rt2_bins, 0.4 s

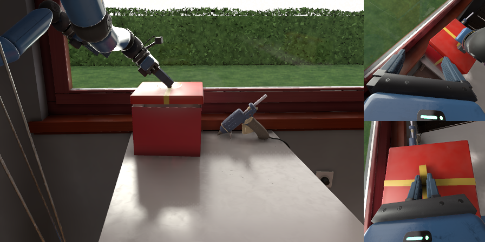R 621 62 248, 56 -44 -70, -62 -78 -1, 17. L 478 289 352, 76 -12 -64, -16 -99 0, 94. Camera -163 -833 466, 66 69 -30, 73 -69 0

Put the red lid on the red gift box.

0 127 130 122 127 125 126 228 128 128 128 128 128 128 0
